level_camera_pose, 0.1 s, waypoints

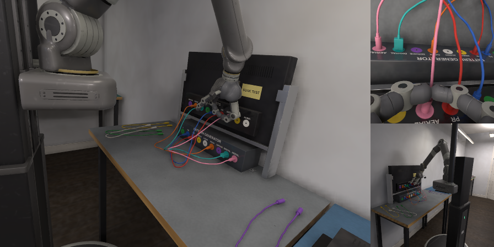R 172 197 810, 2 94 35, -68 -24 69, 0, tips 0 -12 158, 30 107 170, 0 7 161, -30 106 171. Base. Camera 391, 3 28 96, 99 -11 0
R543549452502594535432476569000t500500500i500500500m500500500r500500500 B500500500

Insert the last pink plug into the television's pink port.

R543550452502594535432476569016t500492500i500517487m500511499r500517488
